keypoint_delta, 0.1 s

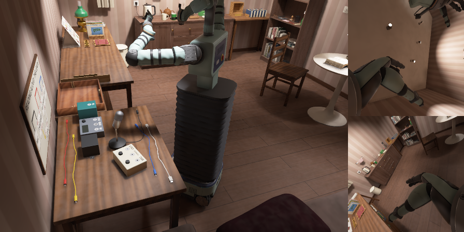R 33 474 2086, -68 29 68, 72 43 54, 81, tips 13 -10 103, 18 89 104, 3 90 105. L -186 400 1823, -55 6 83, -48 79 -37, 61, tips 13 11 103, 13 -89 104, 5 -36 63. Base. Camera 998, 2 55 83, 100 -4 0

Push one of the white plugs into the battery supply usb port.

R500500500500499500500499500 L490582477472430487518528510t500500500i501500500m500500500 B500500500
